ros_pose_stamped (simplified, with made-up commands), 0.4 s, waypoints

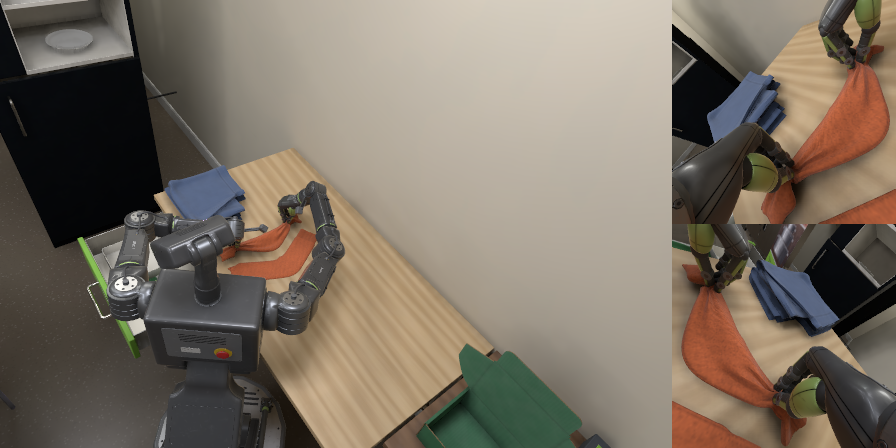R 647 -165 857, -1 -1 -100, 37 93 -1, 0, tips 15 37 125, 21 52 126, 5 50 125, -13 47 122, -27 49 109. L 495 8 856, 0 0 -100, -97 -26 0, 0, tips 14 -40 125, 21 -52 126, 2 -49 124, -12 -47 121, -27 -49 110. Base. Camera -652 -202 2217, 69 -9 -72, 2 -99 14
right_pose: {position: {x: 0.6472, y: -0.1654, z: 0.8565}, orientation: {x: -0.189, y: -0.982, z: 0.004, w: 0.002}}
right_gripper: {position: 0.0000}
right_thumb: {thumb_x: 0.0153, thumb_y: 0.0372, thumb_z: 0.1252}
right_index: {index_x: 0.0214, index_y: 0.0517, index_z: 0.1260}
right_middle: {middle_x: 0.0050, middle_y: 0.0497, middle_z: 0.1253}
right_ring: {ring_x: -0.0126, ring_y: 0.0472, ring_z: 0.1217}
right_little: {little_x: -0.0272, little_y: 0.0490, little_z: 0.1087}
left_pose: {position: {x: 0.4949, y: 0.0084, z: 0.8560}, orientation: {x: 0.792, y: -0.610, z: 0.003, w: 0.000}}
left_gripper: {position: 0.0000}
left_thumb: {thumb_x: 0.0142, thumb_y: -0.0396, thumb_z: 0.1249}
left_index: {index_x: 0.0213, index_y: -0.0516, index_z: 0.1261}
left_middle: {middle_x: 0.0021, middle_y: -0.0490, middle_z: 0.1244}
left_ring: {ring_x: -0.0123, ring_y: -0.0468, ring_z: 0.1212}
left_little: {little_x: -0.0272, little_y: -0.0487, little_z: 0.1096}
base: {forward: 0.0000, left: 0.0000, turn_left: 0.000}

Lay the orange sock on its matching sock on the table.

right_pose: {position: {x: 0.6395, y: -0.1709, z: 0.8857}, orientation: {x: -0.189, y: -0.982, z: 0.004, w: 0.003}}
right_thumb: {thumb_x: 0.0203, thumb_y: 0.0787, thumb_z: 0.1023}
right_index: {index_x: 0.0185, index_y: 0.0269, index_z: 0.1141}
right_middle: {middle_x: 0.0050, middle_y: 0.0393, middle_z: 0.1196}
right_ring: {ring_x: -0.0125, ring_y: 0.0478, ring_z: 0.1216}
right_little: {little_x: -0.0276, little_y: 0.0494, little_z: 0.1087}
left_pose: {position: {x: 0.4878, y: 0.0030, z: 0.8867}, orientation: {x: 0.792, y: -0.611, z: 0.002, w: 0.000}}
left_thumb: {thumb_x: 0.0204, thumb_y: -0.0800, thumb_z: 0.1015}
left_index: {index_x: 0.0186, index_y: -0.0272, index_z: 0.1139}
left_middle: {middle_x: 0.0049, middle_y: -0.0399, middle_z: 0.1190}
left_ring: {ring_x: -0.0123, ring_y: -0.0471, ring_z: 0.1216}
left_little: {little_x: -0.0271, little_y: -0.0486, little_z: 0.1096}
